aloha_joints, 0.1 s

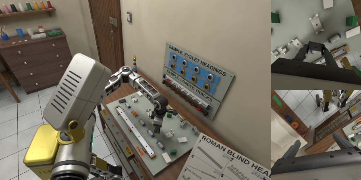R joints 145 73 -102 122 -53 115 -124, 270 -299 315, 0 0 -100, 0 100 0, 110. L joints 101 42 -104 102 -83 82 36, 448 176 103, 1 0 -100, -38 -92 -1, 55. Torso joints 354. Base. Camera 259 -367 862, 8 77 -64, 99 -11 -1
[1.770, 0.736, -1.818, 1.782, -1.456, 1.430, 0.627, 0.50, 2.525, 1.282, -1.773, 2.134, -0.925, 2.010, -2.168, 1.00, 0.354, 0.000, 0.000, 0.000]

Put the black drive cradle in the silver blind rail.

[1.780, 0.708, -1.813, 1.884, -1.450, 1.421, 1.043, 0.46, 2.526, 1.281, -1.772, 2.134, -0.924, 2.011, -2.168, 1.00, 0.354, 0.000, 0.000, 0.000]
